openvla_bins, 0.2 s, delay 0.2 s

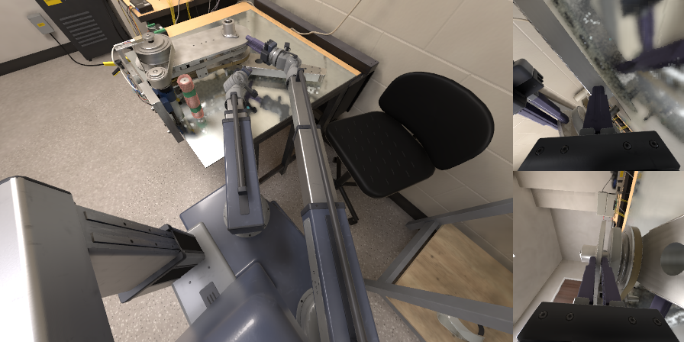R -35 -578 758, -78 -60 19, -8 40 91, 10. L -34 -482 830, 23 -65 72, -56 52 64, 0. Camera 1283, 0 -45 -89

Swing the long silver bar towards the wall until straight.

128 128 128 128 128 128 0 135 116 134 128 128 128 1
